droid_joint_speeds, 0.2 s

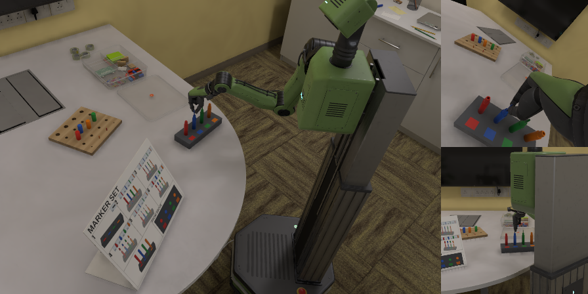R joints 5 20 111 -81 38, 506 -296 141, 7 3 -100, 85 -53 5, 0, tips 15 38 124, 16 53 125, 6 44 68, -10 41 60. Torso joints 759. Base. Camera 402 1043 1247, -2 -71 -70, -99 -6 8

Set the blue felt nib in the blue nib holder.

[-0.02, -0.01, -0.04, 0.06, 0.00, 1.00, 0.000, 0.000, 0.000, 0.000, 0.000, 0.000, 0.000, 0.000, 0.000, 0.000, 0.000, 0.000, 0.000, 0.000, 0.000, 0.00]
